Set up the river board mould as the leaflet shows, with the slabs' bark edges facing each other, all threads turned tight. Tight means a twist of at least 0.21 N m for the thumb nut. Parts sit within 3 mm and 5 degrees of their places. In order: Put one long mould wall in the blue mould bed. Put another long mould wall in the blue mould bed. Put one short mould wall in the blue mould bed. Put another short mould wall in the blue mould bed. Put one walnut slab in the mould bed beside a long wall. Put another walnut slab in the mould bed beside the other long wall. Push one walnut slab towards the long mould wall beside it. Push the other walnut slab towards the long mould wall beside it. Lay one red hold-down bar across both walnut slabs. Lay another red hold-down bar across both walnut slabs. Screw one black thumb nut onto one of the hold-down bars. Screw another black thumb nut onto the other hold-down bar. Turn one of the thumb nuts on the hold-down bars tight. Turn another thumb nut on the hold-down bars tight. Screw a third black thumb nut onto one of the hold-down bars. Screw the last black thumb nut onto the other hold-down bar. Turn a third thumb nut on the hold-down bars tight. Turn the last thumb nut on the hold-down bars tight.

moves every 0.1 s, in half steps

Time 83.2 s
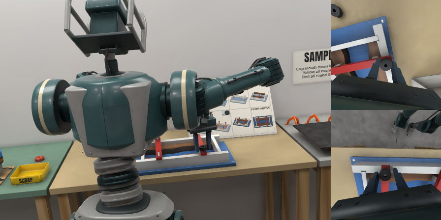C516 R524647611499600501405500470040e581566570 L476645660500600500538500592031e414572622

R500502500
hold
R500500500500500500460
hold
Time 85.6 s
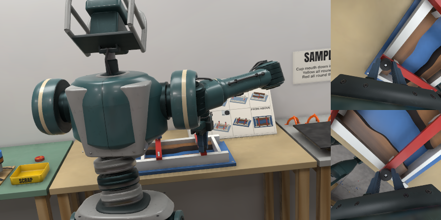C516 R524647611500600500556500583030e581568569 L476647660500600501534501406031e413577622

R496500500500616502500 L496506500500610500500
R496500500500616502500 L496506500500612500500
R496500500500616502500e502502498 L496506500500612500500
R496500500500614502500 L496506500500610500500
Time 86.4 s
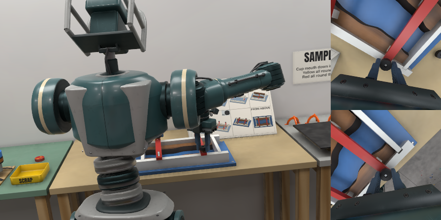C516 R524647611500600501577501437029e582569569 L476647660500600501405500469031e412578622

R498498500500616502500e498502500 L496504502500612500500
R498498500500616502500 L498504502500612500500
R498498500500612502500 L498504502500610500500
R498498500500614502500 L498504502500612500500
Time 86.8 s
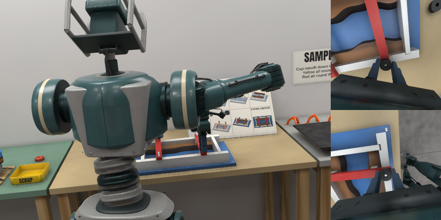C516 R524648611500600501506501400029e582570569 L476647660500600500411500546031e412579622

R498498500500606502500e503500496 L498504502500604500500
R498498500500570502500 L498504502500568500500
hold
hold
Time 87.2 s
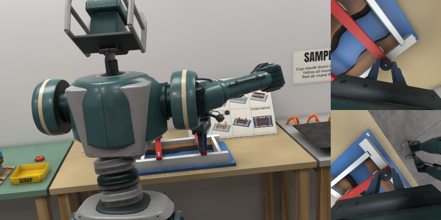C516 R524648611500600500465500406029e582571569 L476647660500600500436500577031e412579622

hold
R498498500500500502510 L500504502500502500510
R498498500500500502507 L500504502500502500506
hold
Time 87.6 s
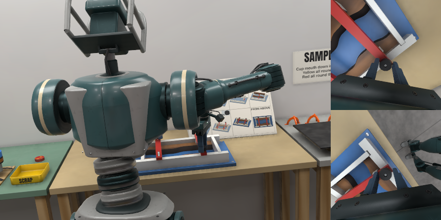C516 R524647611499600500465500406036e582571568 L476648660500600500437500577037e412579622

R500500500
R500500500500476500500 L500500500500476500500
R500500500500434500500 L500500500500434500500
R500500500502404498500 L500500500500404500500e500488500
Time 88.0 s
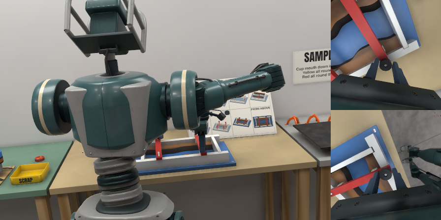C516 R524647611499600500495500400036e582571568 L476648660500600500416500554037e413579622

R500500500502394500500 L500500500500394500500
R500500500500392500500e498494502 L500498500500392500500
R500502500500394500500 L500500500500394500500
R500500500502392500500 L498500500500392500500
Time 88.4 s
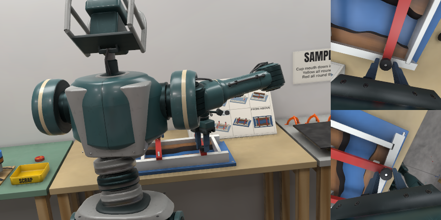C516 R524647611499600501567501425036e582570569 L476648660500600501402500480037e413578622

R500500500502392500500e500490500 L500500500500392500500
R500500500500392498500 L500500500500392500500
R500500500500392498500 L500500500500392500500
R502500500500392500500 L500500500500392500500
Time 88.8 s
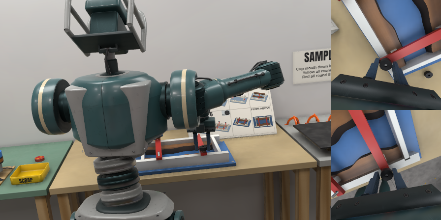C516 R524647611500600501600500495036e581569569 L476648660500600501446501416037e413577622

R502500500500394500500 L500500500500394500500
R500500500500394500500e498492502 L500500500500394500500
R500500500500394500500 L500500500500394500500
R500500500502392500500 L500500500500392500500
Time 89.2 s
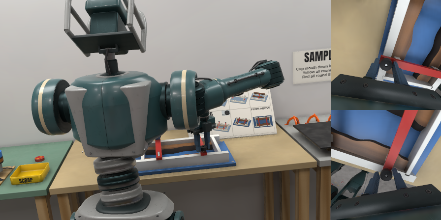C516 R524647611500600500575500566036e581568569 L476648660500600501520501402037e413577622

R500500500502392500500 L500500500500392500500
R500500500500392500500e498492502 L500500500500390500500
R500500500500392500500 L500500500500392500500
R500500500500390500500 L500500500500392500500
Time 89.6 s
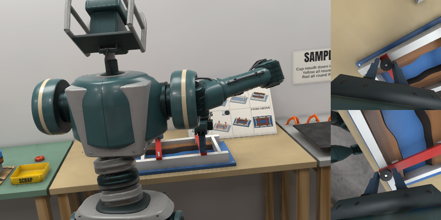C516 R524647611499600501505499600036e581567569 L476648660500600501584501446037e413576622

R500500500500394500500 L500500500500394500500
R500500500500394500500e498492502 L500500500500394500500
R500500500500392500500 L500500500500392500500
R500500500502394498500 L500500500500392500500
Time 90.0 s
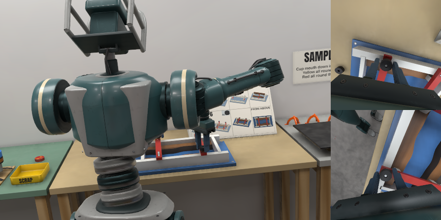C516 R524647611499600500433499575036e581567569 L476648660500600501598500520037e413575622

R500500500502392500500 L500500500500390500500
R500500500500392500500 L500500500500392500500
R500500500500392500500e495492505 L500500500500394500500
R500500500500392498500 L500500500500392500500
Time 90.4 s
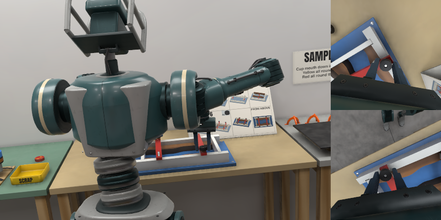C516 R524647611499600501400499505036e581566570 L476648660500600501555499584037e414574622

R500498500500392498500 L500500500500392500500
R500500500500416500500 L500500500500416500500
R500500500500456500500 L500500500500458500500
hold
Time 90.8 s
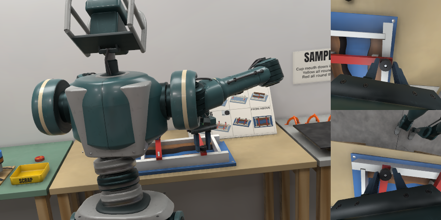C516 R524647611500600500409500458036e581566570 L476648660500600501510499600037e414574622

R500500500
L500500500500500500500
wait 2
R500500500500500500464 L500500500500500500463
hold
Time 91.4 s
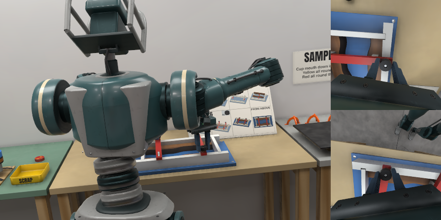C516 R524647611500600501409500458030e581566570 L476648660500600501510499600032e414574622

hold
hold
R498500500500524502500 L500500502500524500500
R498500500500566502500e502498498 L500500502500566500500
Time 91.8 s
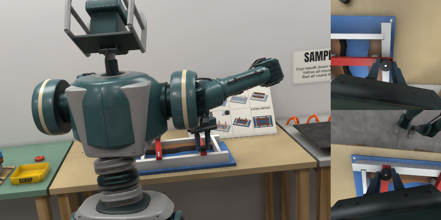C516 R524647611500600501405500470029e581566570 L476648660500600501522499598031e414574622

R498500500500596500500 L500500500500596500500
R498500498500606502500 L500500500500606500500
R498500498500608502500 L500500500500608500500
R498500498498608502500e500500500 L500500500500608500500
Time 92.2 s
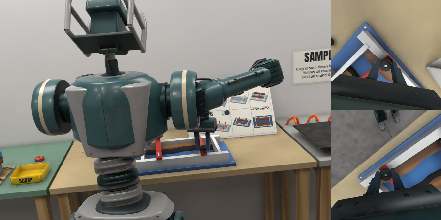C516 R524647611500600501411500545029e581567569 L476648660500600501584500554031e413575622

R498500498498608502500 L500500500500608500500
R498500498500606502500 L500500498500606500500
R496500500500608502500 L500500498500608500500
R496500500500608502500e500502500 L498500498500610500500
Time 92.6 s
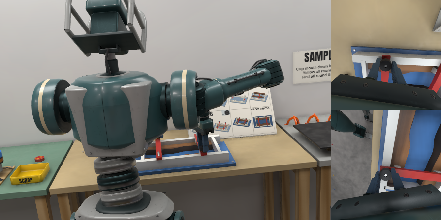C516 R524647611500600500469500595029e581567569 L476648661500600501598500479031e413576622

R496500500500608502500 L498498498500608500500
R496500500500608502500 L498498498500606500500
R496500500500610502500e502504498 L498498498500608500500
R496500500500608502500 L498498498500610500500
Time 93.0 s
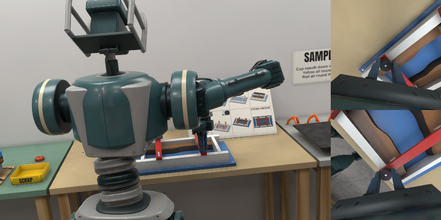C516 R524647611500600500545500590029e581568569 L476648660500600501555501417031e413577622

R496500500500608502500 L496498500500610500500e498498500
R496500500500608502500 L496498500500608500500
R496500500500608502500e500498500 L496498500500606500500
R496500500500608500500 L496498500500608500500
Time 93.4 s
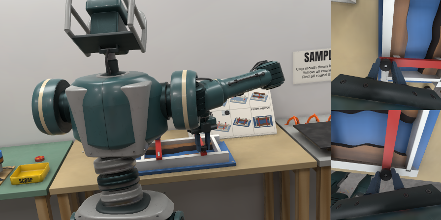C516 R524647611500600500595500532029e581568569 L476648660500600501480501402031e413577622

R496500500500606500500 L496498500500608500500
R496500500500610502500 L496498502500610500500
R496500500500608502500 L496498502500606500500
R498500500500606500500e500500500 L496498502500606500500
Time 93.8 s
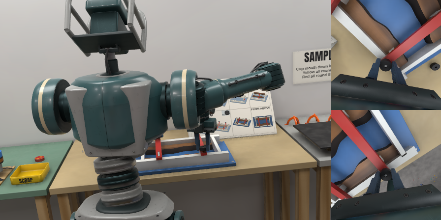C516 R524647611500600501589500455029e582570569 L476648660500600501416500446031e413578622

R498498500500608502500 L496498502500608500500
R498498500500608502500 L496498502500608500500
R498498500500608502500 L497498504500608500500
R498498500500608502500e502500498 L498498504500608500500
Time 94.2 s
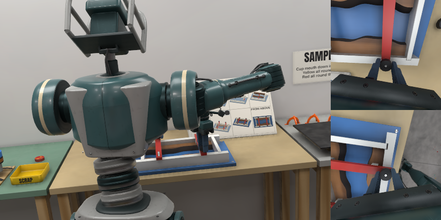C516 R524647611500600501532501405029e582571569 L476648660500600501402499521031e413579622

R498498500500610502500 L498498504500608500500
R498498500500608502500 L498498504500608500500
R498498500500584502500 L498498504500586500500
R498498500500542502500 L500498502500542500500
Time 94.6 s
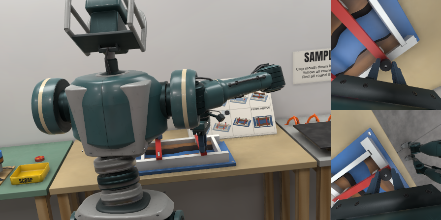C516 R524647611500600501467500406029e582571568 L476648660499600501436499577031e413579622

R498498500500512500500
hold
L500498502500500500500
hold
hold
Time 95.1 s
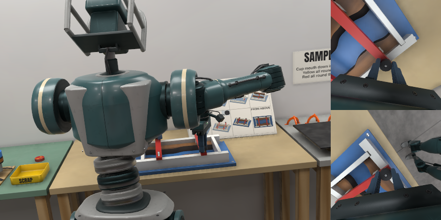C516 R524647611500600501465500406029e582571568 L476648660499600501438499578031e413579622

R498498498500500502510 L500498502500500500510
R498498498500500502508 L500498502500500500506
L500498502
hold
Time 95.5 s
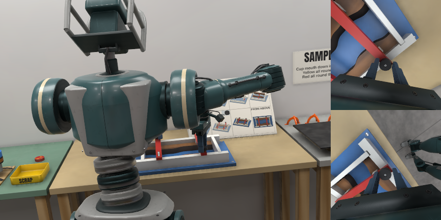C516 R524647611499600501465500406037e582571568 L476648660499600501438499578037e413579622

R500500502500476498500e500492502 L500500500500476500500
R500500502500434498500 L500500500500434500500
R500500500500404500500 L500500500500402500500
R500500500500392500500e498494502 L500498500500392500500
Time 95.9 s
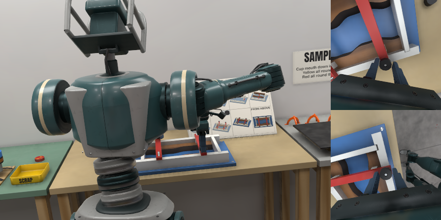C516 R524647611499600500514500401037e582571569 L476648660499600501407499538037e413579622

R500500500502392500500 L500500500500392500500
R500500500502392500500 L500500500500394500500
R500500500500392500500e500494500 L500502500500392500500e502490500
R500500500500394500500 L500500500500392500500
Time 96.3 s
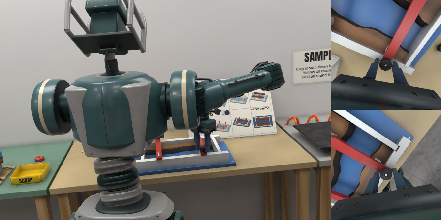C516 R524647611499600501580501440037e582570569 L476648660499600501407500462037e413578622

R500500500500394500500 L500498500500392500500
R500500500500392500500 L500500500500392500500
R500500500502390500500e496494502 L500500500500392500500
R500500500502392500500 L500500500500394500500
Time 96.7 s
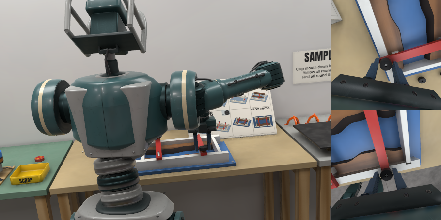C516 R524647611499600501599500514037e581569569 L476648660500600500462500408037e413577622

R500500500500392500500 L500500500500392500500
R500500500500394500500e498494502 L500500500500392500500
R502500500500392500500 L500500500500392500500
R500498500502392500500 L500500500500392500500
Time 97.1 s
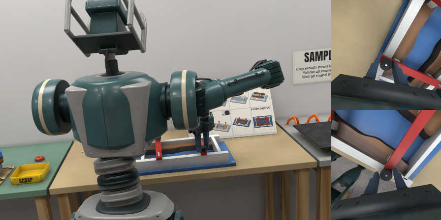C516 R524647611499600500560500580037e581568569 L476648660500600500538500408037e413577622

R500500500502392500500 L500500500500392500500
R500500500500392500500e498494502 L500500500500392502500
R500500500500394498500 L500500500500394502500
R500500500500394500500 L500500500500394500500
